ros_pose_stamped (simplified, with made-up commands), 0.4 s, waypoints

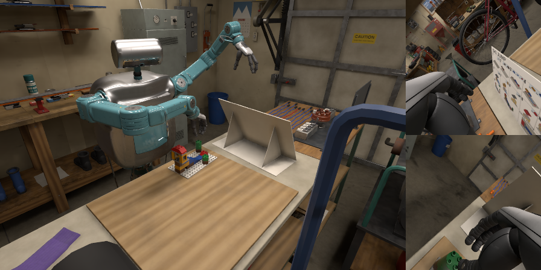R 311 166 125, 0 0 -100, -10 99 0, 23, tips 15 28 124, 23 67 125, 6 67 125. L 347 478 407, 0 0 -100, -100 0 0, 96, tips 15 12 123, 21 -106 124, 4 -106 125. Base. Camera 1058 -606 657, -61 65 -45, 73 68 1
right_pose: {position: {x: 0.3105, y: 0.1660, z: 0.1251}, orientation: {x: 0.050, y: -0.999, z: -0.002, w: 0.000}}
right_gripper: {position: 0.0234}
right_thumb: {thumb_x: 0.0153, thumb_y: 0.0284, thumb_z: 0.1238}
right_index: {index_x: 0.0235, index_y: 0.0670, index_z: 0.1249}
right_middle: {middle_x: 0.0063, middle_y: 0.0666, middle_z: 0.1249}
left_pose: {position: {x: 0.3474, y: 0.4778, z: 0.4074}, orientation: {x: -0.707, y: 0.707, z: -0.002, w: 0.001}}
left_gripper: {position: 0.0960}
left_thumb: {thumb_x: 0.0151, thumb_y: 0.0120, thumb_z: 0.1231}
left_index: {index_x: 0.0212, index_y: -0.1057, index_z: 0.1242}
left_middle: {middle_x: 0.0041, middle_y: -0.1062, middle_z: 0.1253}
base: {forward: 0.0000, left: 0.0000, turn_left: 0.000}

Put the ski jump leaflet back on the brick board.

right_pose: {position: {x: 0.3102, y: 0.1660, z: 0.1246}, orientation: {x: 0.050, y: -0.999, z: -0.002, w: 0.000}}
right_gripper: {position: 0.0256}
right_thumb: {thumb_x: 0.0153, thumb_y: 0.0261, thumb_z: 0.1244}
right_index: {index_x: 0.0231, index_y: 0.0669, index_z: 0.1249}
right_middle: {middle_x: 0.0063, middle_y: 0.0674, middle_z: 0.1248}
left_pose: {position: {x: 0.3471, y: 0.4781, z: 0.4071}, orientation: {x: -0.707, y: 0.707, z: -0.002, w: 0.001}}
base: {forward: -0.0522, left: 0.0206, turn_left: 0.093}
